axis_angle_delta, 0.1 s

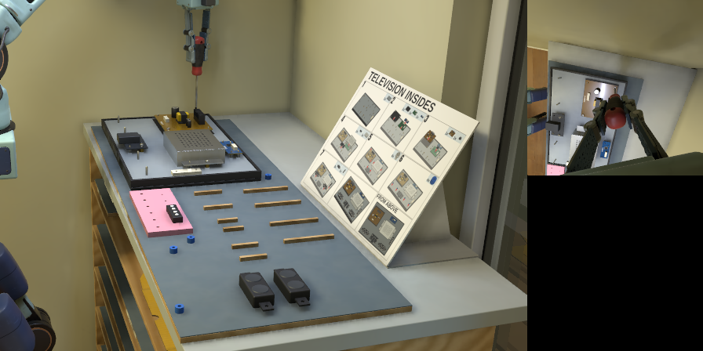R 576 344 210, 0 0 -100, 90 44 0, 30. Base. Camera 60 -1646 644, 32 88 -35, 95 -32 4

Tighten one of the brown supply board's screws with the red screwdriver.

position: -0.1 0.0 -0.3; rotation: 0.00 0.00 -1.00 28.5; gripper: 1.6
base: 0.0 0.0 0.0
